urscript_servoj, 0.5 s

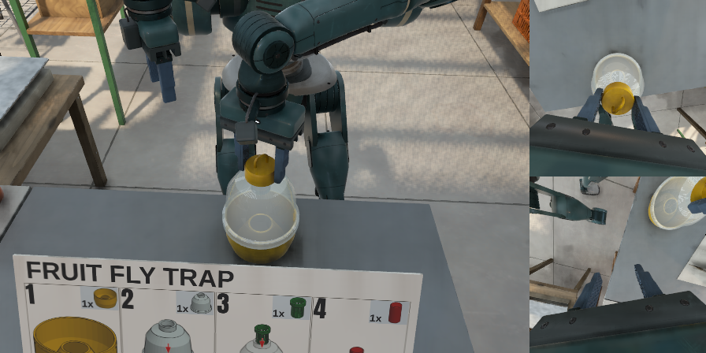R joints 139 69 -111 129 -61 99 130, 304 -265 246, 0 0 -100, 94 33 0, 58. L joints 114 -11 -108 64 -59 82 35, 452 -118 179, -1 0 -100, -55 -83 0, 52. Torso joints 329. Base. Camera 951 -184 643, -71 10 -69, 13 99 2
servoj([2.4293, 1.1999, -1.9346, 2.2598, -1.0612, 1.7260, 2.2770]) # right
rq_move(120) # right
servoj([1.9862, -0.1840, -1.8853, 1.1195, -1.0233, 1.4270, 0.6125]) # left
rq_move(135) # left
set_torso([0.329])
set_base([0.000, 0.000, 0.0000])

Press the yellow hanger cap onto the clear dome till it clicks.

servoj([1.9960, -0.1856, -1.8770, 1.1078, -1.0166, 1.4442, 0.6062]) # left
rq_move(159) # left
set_base([0.000, 0.000, 0.0001])
